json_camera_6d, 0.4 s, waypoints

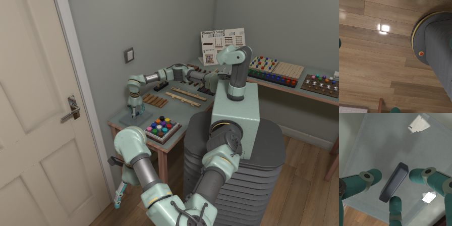R -216 7 1545, -4 78 63, 82 39 -42, 42, tips 0 -29 146, 25 14 146, -25 14 146. L -104 269 816, 2 80 60, -10 -60 80, 142, tips 0 82 147, 71 -41 147, -71 -41 147. Base. Camera 966, -2 -80 -60
{"right": {"position": [-0.216, 0.007, 1.545], "rotation": [0.570, -0.498, 0.653, 0.820, 0.388, -0.420], "gripper": 0.042, "thumb": [0.000, -0.029, 0.146], "index": [0.025, 0.014, 0.146], "middle": [-0.025, 0.014, 0.146]}, "left": {"position": [-0.104, 0.269, 0.816], "rotation": [-0.995, 0.077, -0.066, -0.099, -0.595, 0.797], "gripper": 0.142, "thumb": [0.000, 0.082, 0.147], "index": [0.071, -0.041, 0.147], "middle": [-0.071, -0.041, 0.147]}, "base": [0.000, 0.000, 0.000]}

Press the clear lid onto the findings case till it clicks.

{"right": {"position": [-0.215, 0.010, 1.546], "rotation": [0.570, -0.498, 0.654, 0.821, 0.388, -0.419], "gripper": 0.032, "thumb": [0.000, -0.021, 0.146], "index": [0.018, 0.010, 0.146], "middle": [-0.018, 0.010, 0.146]}, "left": {"position": [-0.104, 0.269, 0.816], "rotation": [-0.995, 0.077, -0.066, -0.099, -0.596, 0.797], "gripper": 0.142, "thumb": [0.000, 0.082, 0.147], "index": [0.071, -0.041, 0.147], "middle": [-0.071, -0.041, 0.147]}, "base": [0.000, 0.000, 0.000]}
